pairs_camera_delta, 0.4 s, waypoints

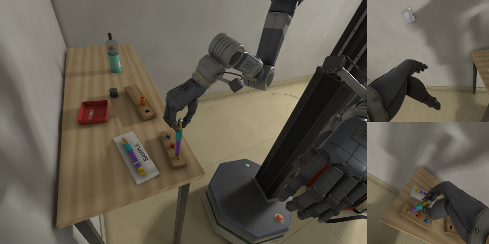R -10 9 556, -9 76 64, -91 19 -36, 8, tips 14 35 124, 24 58 126, 6 57 125, -10 42 56, -22 41 51. L 194 100 331, -41 69 59, 60 -28 75, 96, tips 15 12 123, 21 -106 124, 4 -106 125, -13 -107 122, -28 -104 102. Base. Camera 1323, 7 -75 -66

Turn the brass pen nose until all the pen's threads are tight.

R: position x=+0 y=+3 z=+0 rotation rx=-3.1 ry=+36.7 rz=+32.6 grip=-8 thumb thumb_x=+3 thumb_y=+15 thumb_z=-5 index index_x=-2 index_y=-9 index_z=-3 middle middle_x=-1 middle_y=-6 middle_z=-3 ring ring_x=+0 ring_y=+1 ring_z=-1 little little_x=+0 little_y=+0 little_z=+0 | L: position x=+0 y=+1 z=+0 | base forward=+0 left=+0 turn_left=+0.0
